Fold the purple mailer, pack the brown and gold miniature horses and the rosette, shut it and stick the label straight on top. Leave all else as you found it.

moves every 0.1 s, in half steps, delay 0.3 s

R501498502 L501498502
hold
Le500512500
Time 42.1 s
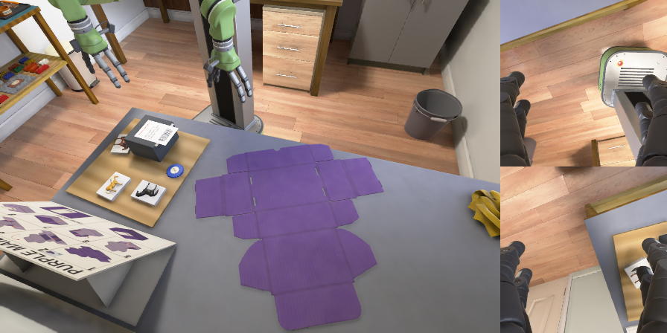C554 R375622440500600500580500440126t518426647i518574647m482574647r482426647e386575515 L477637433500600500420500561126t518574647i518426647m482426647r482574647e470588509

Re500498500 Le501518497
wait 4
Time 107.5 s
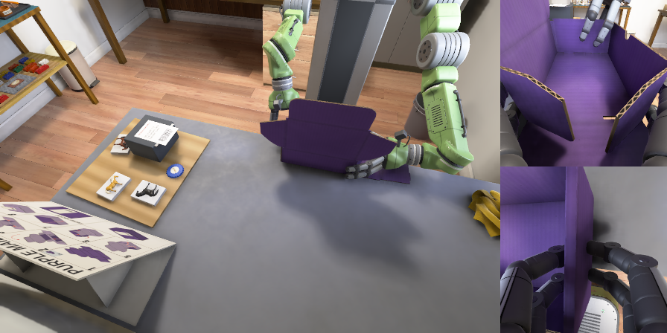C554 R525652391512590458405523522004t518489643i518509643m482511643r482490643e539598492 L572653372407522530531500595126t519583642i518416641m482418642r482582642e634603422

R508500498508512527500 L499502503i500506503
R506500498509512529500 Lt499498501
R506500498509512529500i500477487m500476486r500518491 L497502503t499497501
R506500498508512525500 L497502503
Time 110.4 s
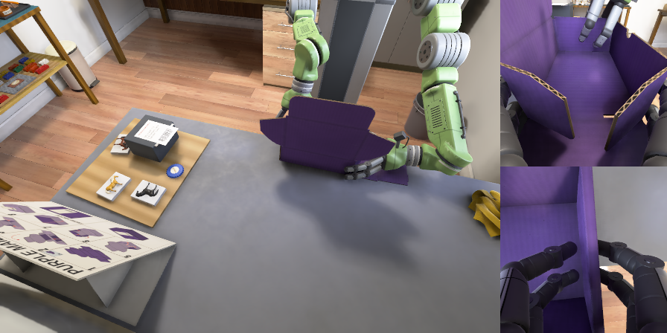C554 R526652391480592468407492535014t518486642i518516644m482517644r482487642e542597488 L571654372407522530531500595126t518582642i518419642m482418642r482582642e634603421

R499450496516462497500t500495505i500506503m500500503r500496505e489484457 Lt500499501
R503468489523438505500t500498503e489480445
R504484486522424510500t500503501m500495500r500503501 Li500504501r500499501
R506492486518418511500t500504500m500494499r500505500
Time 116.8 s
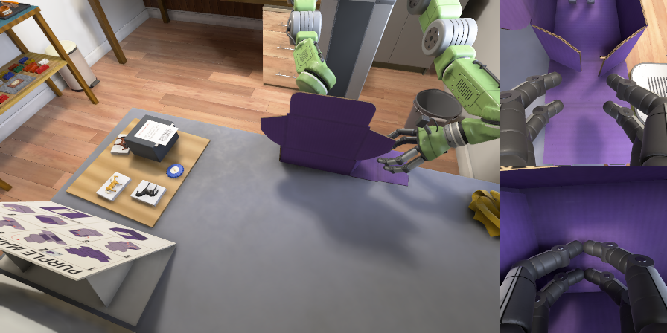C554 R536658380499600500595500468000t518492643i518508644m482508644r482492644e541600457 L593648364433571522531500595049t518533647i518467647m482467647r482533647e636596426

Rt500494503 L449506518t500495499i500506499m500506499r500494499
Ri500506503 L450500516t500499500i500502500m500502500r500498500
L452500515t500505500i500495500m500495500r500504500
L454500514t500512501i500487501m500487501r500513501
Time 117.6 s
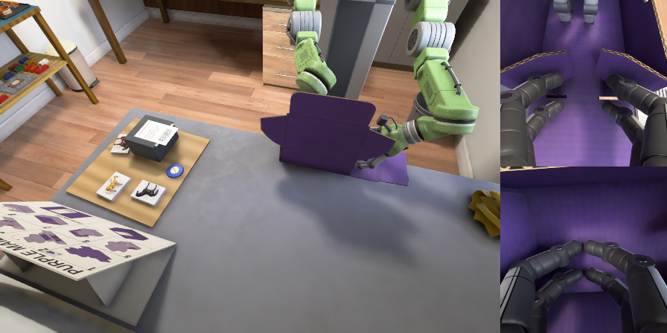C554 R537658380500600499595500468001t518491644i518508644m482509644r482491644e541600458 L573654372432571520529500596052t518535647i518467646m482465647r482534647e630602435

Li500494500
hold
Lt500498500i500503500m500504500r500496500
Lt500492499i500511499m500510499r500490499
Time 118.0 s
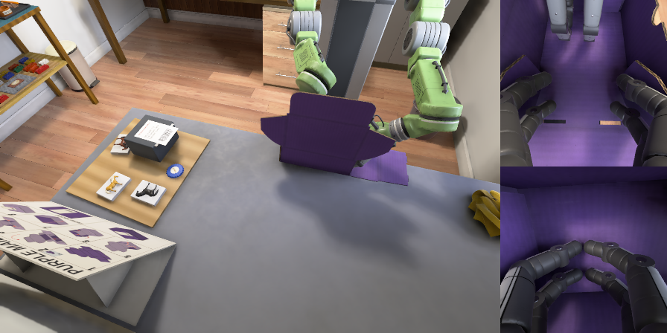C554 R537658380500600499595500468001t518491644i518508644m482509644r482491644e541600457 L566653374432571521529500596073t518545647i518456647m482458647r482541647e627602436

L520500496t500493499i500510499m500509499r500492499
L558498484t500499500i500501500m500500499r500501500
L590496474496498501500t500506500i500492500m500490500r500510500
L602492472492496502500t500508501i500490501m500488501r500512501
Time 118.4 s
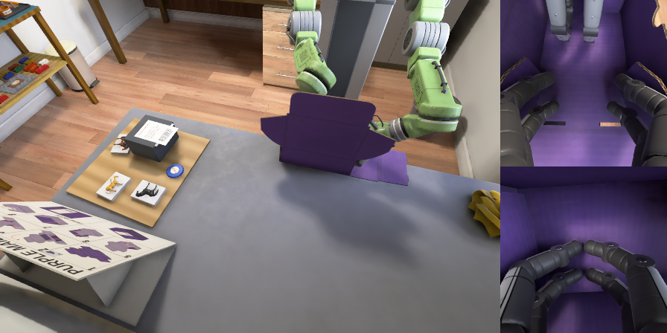C554 R537658380500600499595500468001t518491644i518508644m482509644r482491644e541600458 L566653374432571521529499596062t518540646i518462646m482464646r482535646e627602436

L603488480485490505500t500505500i500493500r500508500
L603478487473482507500m500496500
Re501504502 L605472494459474511500e536538589
L606468502450468514500e527544611
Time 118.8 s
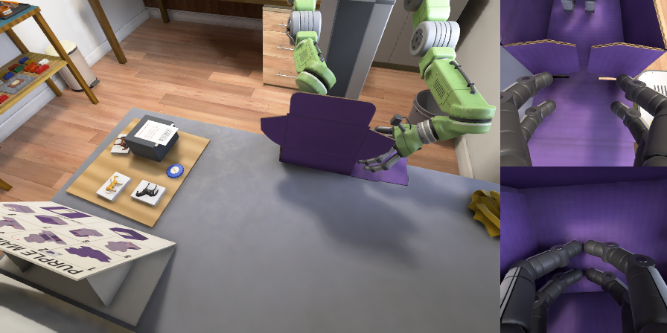C554 R537658380500600499595500468001t518491644i518508644m482509644r482491644e541600458 L585653369431570516527504596073t518545647i518456647m482456647r482544647e633602435

L602476512447464519500
L597494516448460523500
L588524519454458527500
L576550522460458532500
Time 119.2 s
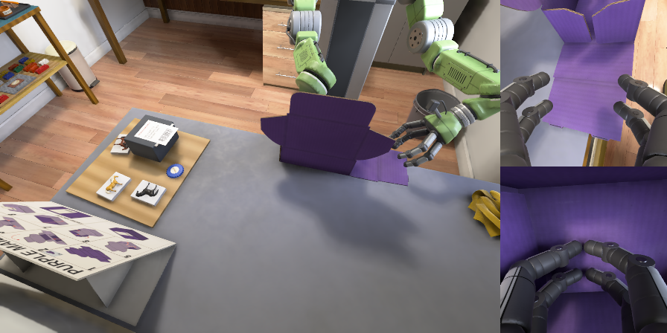C554 R537658380500600499595500468001t518491644i518508644m482510644r482490644e541600458 L607646367425564481506534594075t518546646i518454646m482454647r482546647e640608452

L557568520470464526500
L531572511484478516500
L504562501492488507500
L487544492495492504500
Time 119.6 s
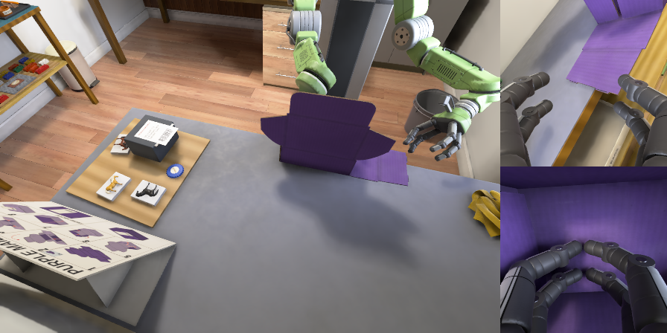C554 R537658380500600499595500468001t518491644i518508644m482510644r482490644e541600457 L625652370426537443471559575076t518546646i518454646m482454646r482546647e638616473

L476526483494494500500
L467508475491492499500
L467492475492494502500
L473478481498496507500
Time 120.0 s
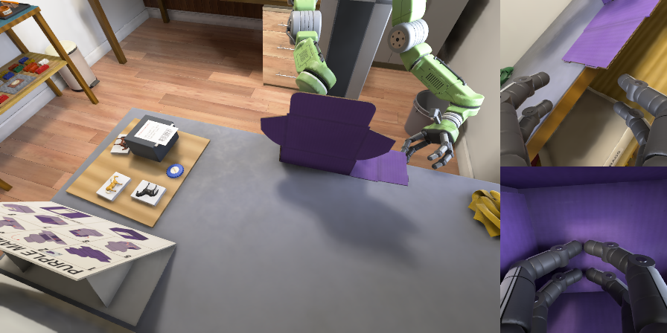C554 R537658380500600499595500468001t518491644i518508644m482510644r482490644e541600457 L626663369430529435461562568076t518546646i518454646m482454646r482546647e637620476

L483464485503502510500
L489456491508506512500
L492452494513510515500
L488450495516514516500
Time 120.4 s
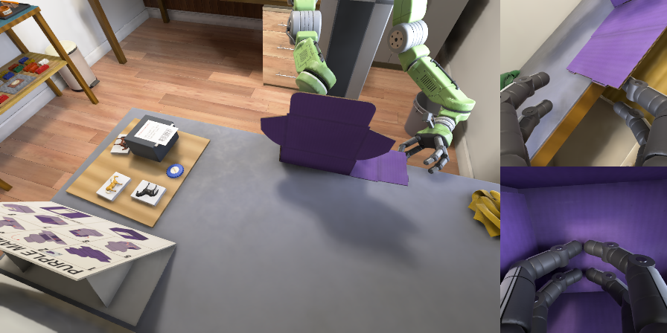C554 R537658380500600499595500468001t518491644i518508644m482510644r482490644e541600457 L620660364432524431457563565076t518546646i518454646m482454646r482546647e637620476

L480450496517520515500
L472450496521526514500
L465452496527526512500
L460456498535524510500
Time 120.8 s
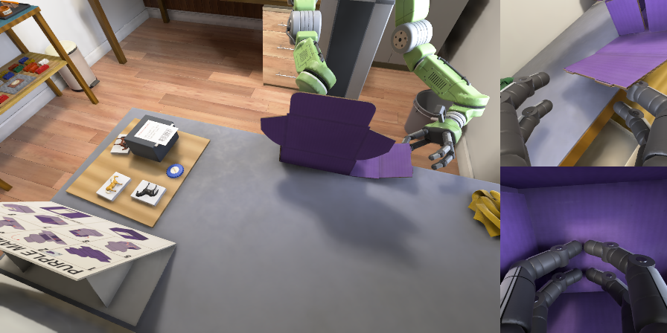C554 R537658380500600499595500468001t518491644i518508644m482510644r482490644e541600457 L618651363424523440457552574076t518546646i518454646m482454646r482546647e638619472

L454462502544522505500t501500501
L450466501552520500500
L447474504558514497500
L447480506559510494500
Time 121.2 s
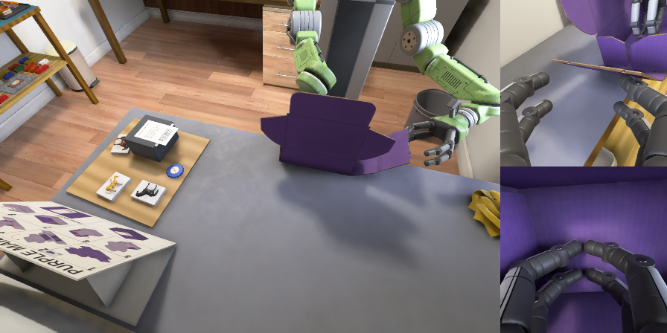C554 R537658380500600499595500468001t518491644i518508644m482510644r482490644e541600457 L610641363413527460468531590076t518546646i518454646m482454646r482546647e641615463

L452486507559504494500
L454490506558498492500
L455496510560494492500t500500499
L458496513558492492500
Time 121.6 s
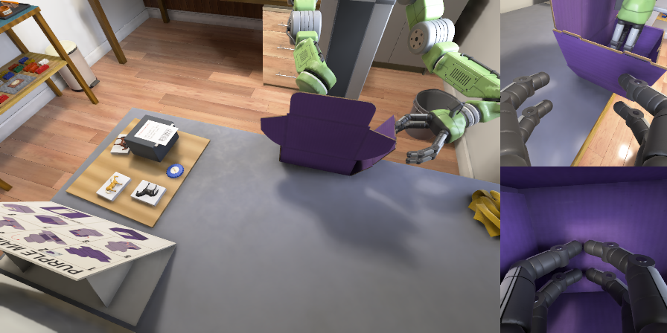C554 R537658380500600499595500468001t518491644i518508644m482510644r482490644e541600457 L599637364410541482477492597076t519546647i518454646m482454646r482546647e642609452

L461498515559488494500t500496499i500505500m500505500r500495500
L461498516559484494500t500499500i500502500m500502500r500498500
L460500519557482495500t500492500i500512500m500512500r500488500
L460500521557482495500t500484499i500522497m500522497r500478497
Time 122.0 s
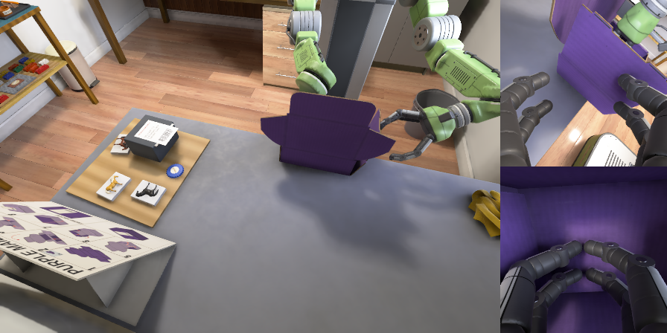C554 R537658380500600499595500468001t518491644i518508644m482510644r482490644e541600457 L591636367413550498472454584075t519545646i518454646m482454646r482546647e640603445

L461502523555482495500t500481497i500526495m500526495r500474495
L463504522551484496500t500506501i500493501m500493501r500507501
L467508523538486494500t500515502
L474508523518490492500t499518502m500483502r500517502
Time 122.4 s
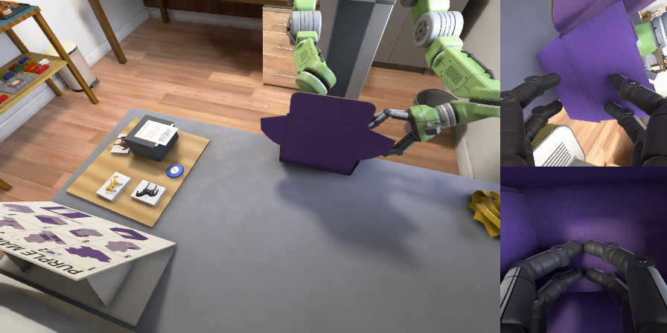C554 R537658380500600499595500468001t518491644i518508644m482510644r482490644e541600457 L583636371415551509461426554044t519532646i518471645m482471645r482529645e637599443

L478512524505494490500t500505500i500493500r500513501
L479514521498496488500t500499500r500511501
L484512516496498489500t500497500r500508501
L492506509r500505500
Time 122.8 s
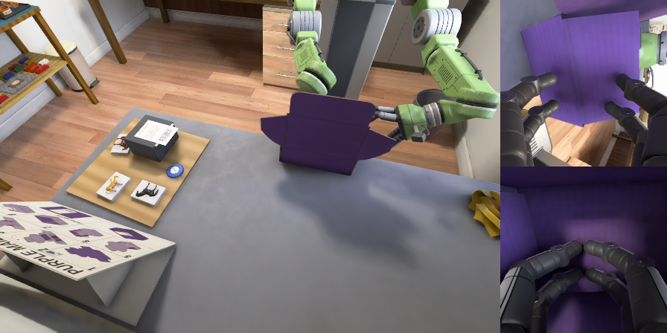C554 R537658380500600499595500468001t518491644i518508644m482510644r482490644e541600458 L577638376416552513454417532067t518544647i518461647m482461647r482536646e635597443

L497502503
hold
Lr500499500
L494504502494496487500t500497500i500502500m500502500r500496500
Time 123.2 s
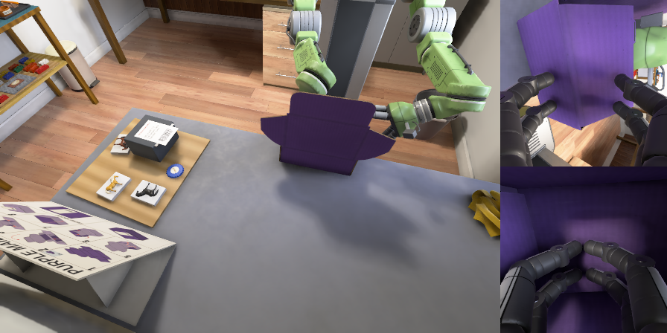C554 R537658380500600499595500468001t518491644i518508644m482510644r482490644e541600457 L575640378419557512449421533067t518542647i518459647m482459646r482546647e634598447

L488508502487490466500r500495500
L484512501483482453500t500495500i500505500m500505500r500490500
L484512501482476449500t500496499i500506499m500506499r500494500
L485514500481474452500t500489498i500516498m500516498r500485499
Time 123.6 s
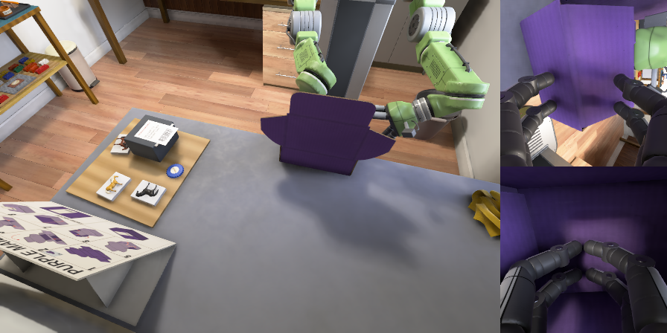C554 R537658380500600499595500468001t518491644i518508644m482510644r482490644e541600457 L575640378422562509443425534064t518540647i518460647m482460646r482546646e634598448

L487514500480476456500t500493499i500511499m500511499r500490500
L491516499479482460500t500498500i500504500m500504500r500494500
L496518499481490466500t500496500i500504500m500506500r500494500
L497520499482496470500t500494499i500505499m500508499r500493499
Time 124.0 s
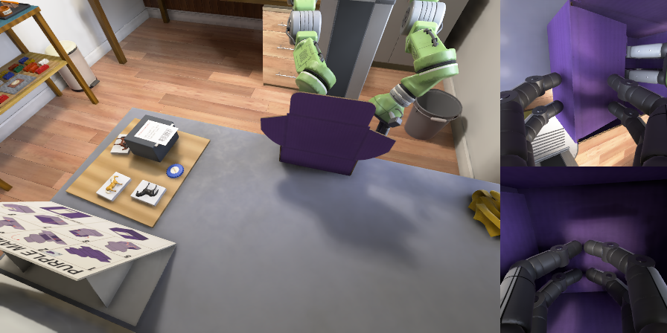C554 R536658380500600499595500468001t518491644i518508644m482510644r482490644e541600457 L572644378449585488416454530044t518531646i518471645m482470645r482537646e631597456

L502522499483498474500r500493499
L502522499485498478500t500498500
L504524499487498479500
L505522496491502486500i500501500m500502500
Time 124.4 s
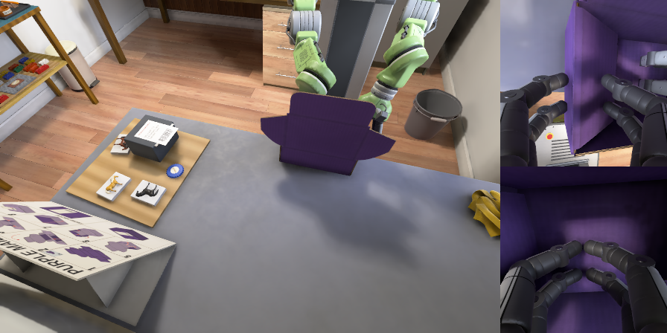C554 R536658380500600499595500468001t518491644i518508644m482510644r482490644e541600457 L572647377471592474407479528033t518526645i518476645m482474645r482531646e628598460

Re499504504 L506514498497504499500t500496500i500504500m500505500r500493500e503514501
L508506500502506508500i500504500
L508502500504506511500t500495500i500505500m500505500r500493499
L508502498504506511500t500494499i500506499m500506499r500491498
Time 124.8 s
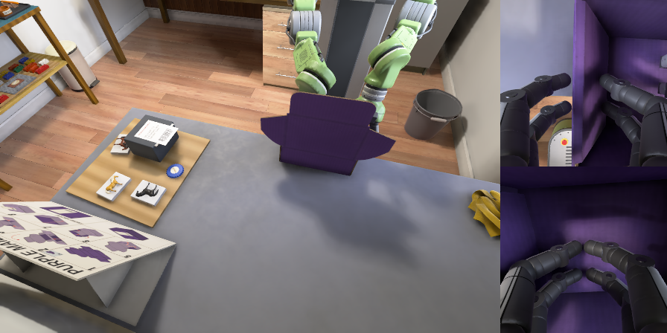C554 R536658380500600499595500468001t518491644i518508644m482510644r482490644e541600457 L573651376481592466405491530030t518525645i518478644m482478645r482530645e627599461

L508502498504508511500t500493498i500507498m500507498r500489497
L506502498504508511500t500492498i500508498m500508498r500489498
L506502498504506511500t500491498i500508498m500508498r500489498
L506502498503504510500i500508498m500509498r500488497
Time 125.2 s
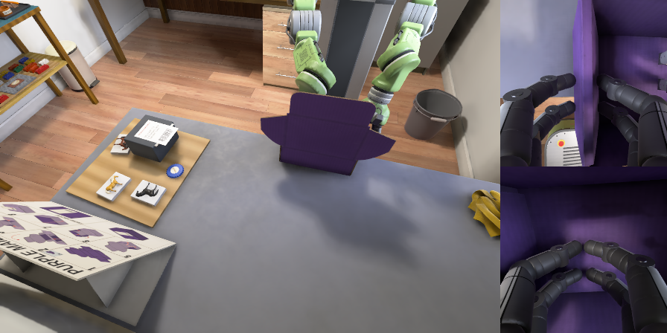C554 R536658380500600499595500468001t518491644i518508644m482510644r482490644e541600457 L574652376473591470407483533019t518520646i518485644m482484644r482524645e629601461

Lt500490497i500509497m500509497r500487496
L504502499500502500500t500489496i500509497m500510496r500485495
Lt500488495i500510496m500510496r500483494
Lt500487495i500511496m500511496r500482494
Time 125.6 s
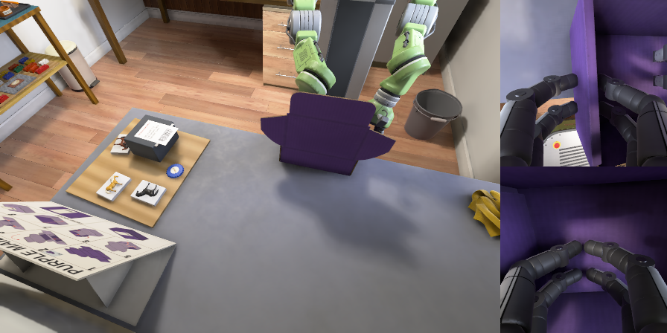C554 R536658380500600499595500468001t518491644i518508644m482510644r482490644e541600457 L575652376465590473410476536016t518519646i518487644m482487644r482523646e630601462

L504500499502502506500t500486494i500513495m500512495r500481493
L506500498505506517500t500485494i500514494m500514494r500480492
L506500498508510525500i500515494m500515494r500479492
L508498498509512529500t500484493i500515493m500515493r500477491
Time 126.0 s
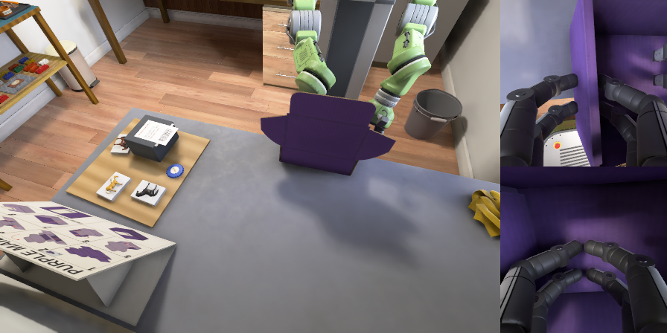C554 R536658380500600499595500468001t518491644i518508644m482510644r482490644e541600457 L575652376465589473410476537015t518518646i518487644m482487644r482522646e630602462

L506496498507510523500t500483492i500516493m500516493r500477490
Lt500483493i500517493m500516493
Lt500485493i500517492m500517492r500483492
Li500518491m500518491
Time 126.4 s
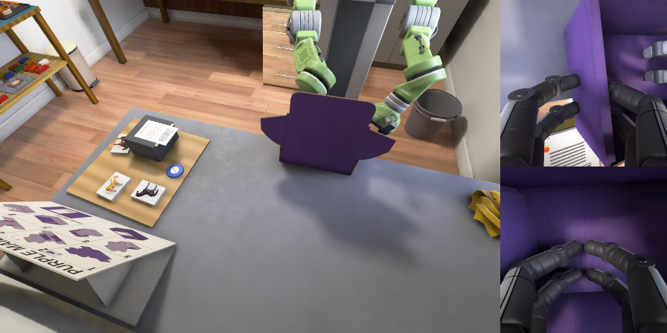C554 R537658380500600499595500468001t518491644i518508644m482510644r482490644e541600457 L575652375449584480418459541010t519516645i518489643m482489643r482518645e632602461

Lt500485492i500520490m500519490r500484492
Li500521489m500520489r500483492
Lt500484491i500522488m500521488r500482491
L499490503501502504500t500483491i500523488m500522488r500481491
L499488503t500482490i500524487m500523487r500480490
hold
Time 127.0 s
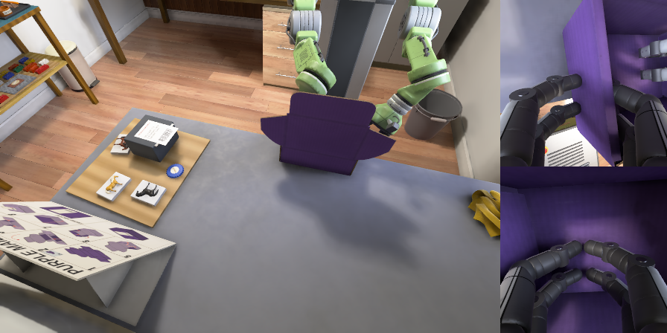C554 R537658380500600499595500468001t518491644i518508644m482510644r482490644e541600458 L576652375447583481419458542006t519513644i518490643m482490643r482513643e632602460

hold
hold
L497496503498496492500
L497496503494492481500
L495496504492490475500
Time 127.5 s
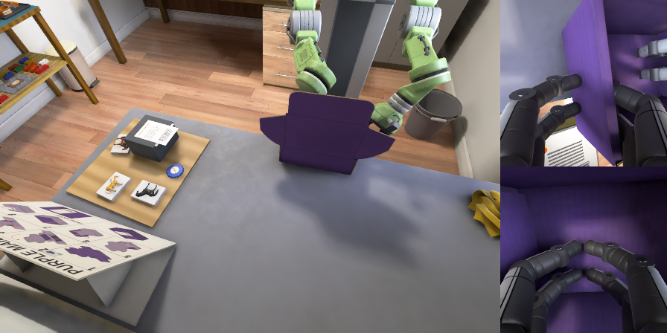C554 R537658380500600499595500468001t518491644i518508644m482510644r482490644e541600458 L575651375447583482420458542007t519513644i518490643m482490643r482513644e632602460

L495496504492488475500
L495498504492488473500
L495500504492488473500
L495500504492488473500
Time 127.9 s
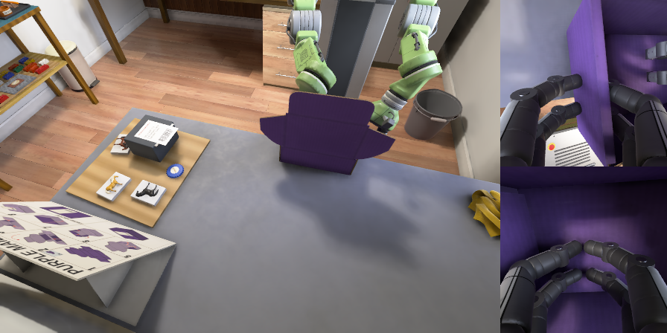C554 R536658380500600499595500468001t518491644i518508644m482510644r482490644e541600457 L575651375459588476413470539005t519512644i518491643m482491643r482512643e631601461

L495498504492488473500t500484492i500524485m500523487r500483492
L494500502491488471500
L494500502492488473500
L497500503495492483500i500525484m500524486r500485493
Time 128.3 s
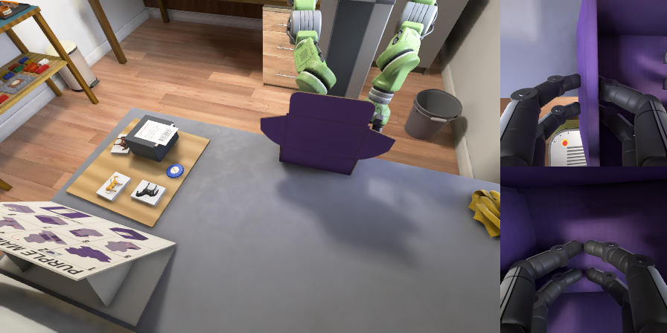C554 R536658380500600500595500468001t518491644i518508644m482510644r482490644e541600457 L575652376479592468406490532003t519511643i518491643m482491643r482511642e628600461

L499498503
hold
Lt500486493i500526483m500525485r500486494
R500512508
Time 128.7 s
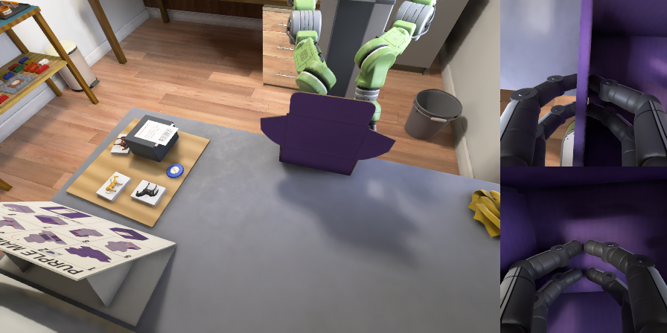C554 R536658380500600499595500468001t518491644i518508644m482510644r482490644e541600457 L575652376497592462404507525003t519510642i518491643m482490643r482510641e625599460

R500488508
R500456508
R500418506i500503501m500502501r500498501
R502398512500502500500t500499501i500502501m500502501r500498501 L501498504t500491497i500519489m500517491r500494499
